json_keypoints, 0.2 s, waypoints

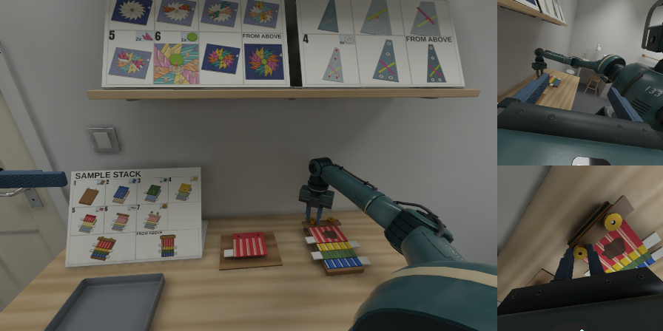R 455 -575 69, -2 1 -100, -89 -46 1, 25. L 397 61 414, -39 -92 -7, -92 39 3, 110. Base. Camera 107 -52 534, 76 -51 -39, -56 -83 0
{"right": {"points": [457.0, -576.8, 189.4, 474.7, -565.1, 69.2, 435.0, -585.8, 69.7]}, "left": {"points": [444.3, 170.8, 422.3, 337.5, 86.1, 415.8, 457.1, 35.3, 412.1]}, "base": [0.0, 0.0, 0.000]}

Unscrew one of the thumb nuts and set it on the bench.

{"right": {"points": [456.6, -577.0, 190.4, 465.7, -559.8, 70.4, 443.5, -591.8, 70.5]}, "left": {"points": [443.9, 170.9, 422.8, 337.1, 86.2, 416.3, 456.7, 35.4, 412.7]}, "base": [-0.1, 0.1, 0.000]}
